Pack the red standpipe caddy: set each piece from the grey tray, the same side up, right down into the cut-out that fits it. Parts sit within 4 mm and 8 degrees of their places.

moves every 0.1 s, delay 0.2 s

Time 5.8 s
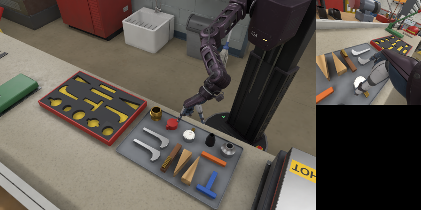C547 R532681397498592461400501507060t513489603i513589604m505536563r492534555l482533550e558639482

hold
hold
R502499501
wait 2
R501499500
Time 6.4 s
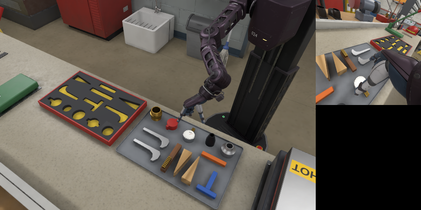C547 R533681398498592461400500506060t513489603i513589604m505536563r492534555l482533550e559639482

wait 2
R501494501500499501500t500505501i500496501
R502492501500498501500e495492502
R502500502500497500500t500506501i500493501e494493503
R502514502500497500500t500506502i500493502m500500499e497500502
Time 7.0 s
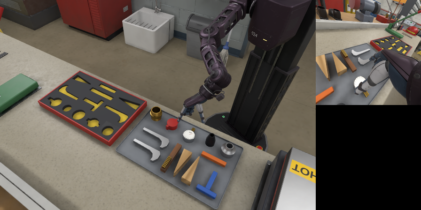C547 R533680398498592461400500506057t513492604i513586605m505536563r492534555l482533550e558638482

R501529502500497500500t500516502i500484502m500500498r500501498l501500498e501510501
R501538501t500505501i500495501m500500499r500501500l501500500
R501538501t500513500i500488500m500500498r500500499l500500499
R502534501t501520498i501481498m500500497r500500498l500500498
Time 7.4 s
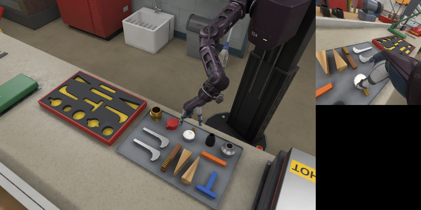C547 R533685398499592461400500502044t513500606i513577607m505536562r492534555l482533550e557638483

R501524501i501480498
R501514500t500485499i500516499m500500503r500500502l500500502
R501505500t499477499m500500502r500500502l500500501
Rt499479499i499521499m500500502l500500502
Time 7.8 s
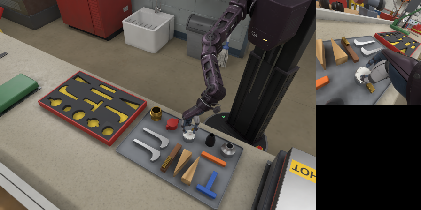C547 R533700398499592461400500501012t514522605i514556606m505536559r492534553l482533547e561645482

Rm500500501r500500501
hold
hold
R500505500t500505500i500496500
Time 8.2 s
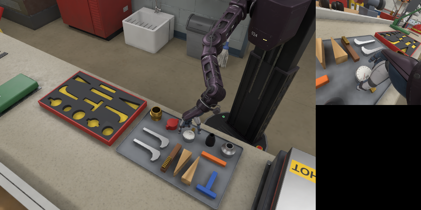C547 R533701398499592461400500501048t513498605i513581605m505536562r492534555l482533550e562646482

R500510500t500505500
R501511500t500505500i500496500
R502508500t500504500i500496500
R501505500t500504500i500496500
Rt500504500i500496500
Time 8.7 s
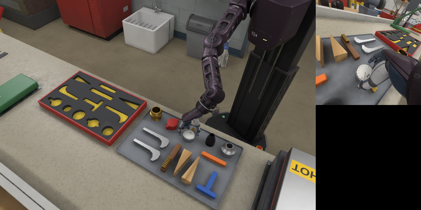C547 R533704398499592461400500501041t513502605i513577605m505536562r492534555l482533550e564648481

Rt500504500i500496500
Ri500496500
Rt500498500i500496500
Ri500495500
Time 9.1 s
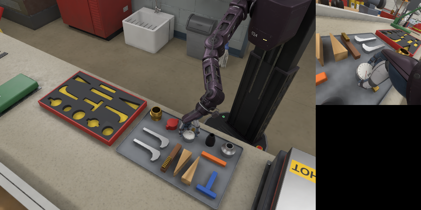C547 R533705398499592461400500501035t513506605i513572605m505536562r492534555l482533550e565648481

Rt501500500i500499500
Rt500506500i500496500m500500499r500500499l500500499
Rt500508500i500494500m500500497r500500497l501500498
Rt500508500
Ri501493499m500500497l501500498
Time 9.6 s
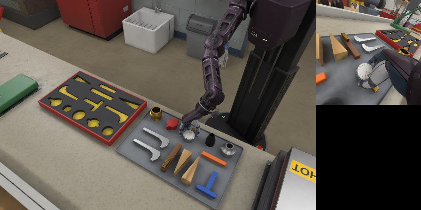C547 R533705398499592461400500501034t513506605i513568606m505536562r492534555l482533550e565648481

Rm500500497r500500498l500500498
Rr500500498l500500498
Rm500500498r500500498
R502498501t500509499i500492499m500501498r500501498l500501499
R502494501t501513499i501489499l500501498
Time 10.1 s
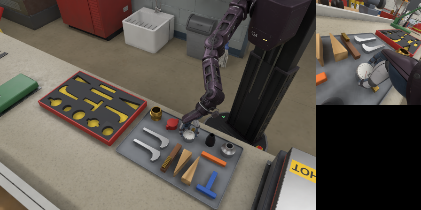C547 R533705398499592461400500501033t513507605i513568605m505536557r492534551l482533546e565648481

R501487501i501488499m500500498r500501498
R499474502500499500500t501513499i501487498m500500498r500501498
R499462505500497500500l500501499e477481511
R494458515499492500500r499501498l500501499e464479525
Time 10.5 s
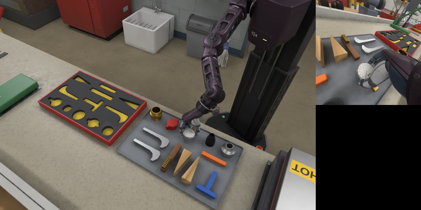C547 R533702398499592461400500501032t513508604i513567605m505537555r492535549l482534544e563647481

R490463525498487499500e457482539
R487476532498483499500e459489548
R486489534498481498500e466495549
R487496533498482498500e473497548
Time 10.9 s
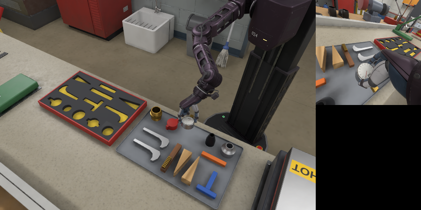C547 R530687405505591459401500488032t513507604i512567605m505537554r491536547l482535543e550640491

R488498530498483498500
R492499523499487499500
R495500515499492499500
R499500507499496499500
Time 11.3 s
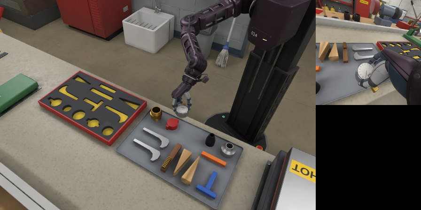C547 R525685418516590460406501465032t513507604i512567605m505537554r491536547l482535543e538639510

hold
hold
hold
R501499500
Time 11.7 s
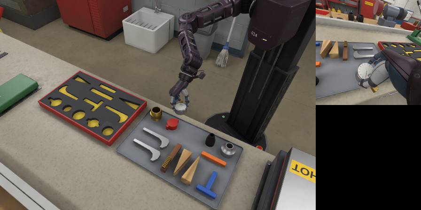C547 R524685420519589460408502460032t513507604i512567605m505537554r491536547l482535543e536639516

hold
B501499501
B503495502
B506489504
B510483506
B513478509
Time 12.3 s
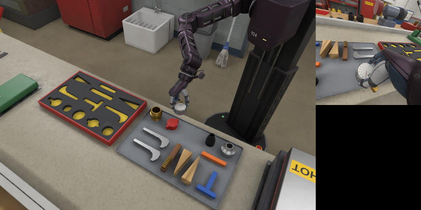C547 R523685420519590460409501459032t513507604i512567605m505537554r491536547l482535543e536639516

B517472511
B520468513
B523463515
B525458516
